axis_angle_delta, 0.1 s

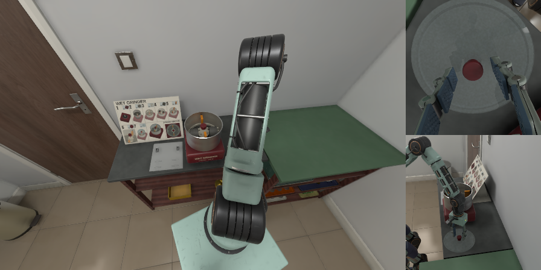R 364 -358 51, -1 0 -100, -60 80 1, 56. Base. Camera -8 102 713, 61 -27 -75, -41 -91 0

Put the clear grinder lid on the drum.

position: 0.1 -0.1 -0.9; rotation: -0.65 -0.76 -0.04 0.2
base: 0.0 0.0 0.0
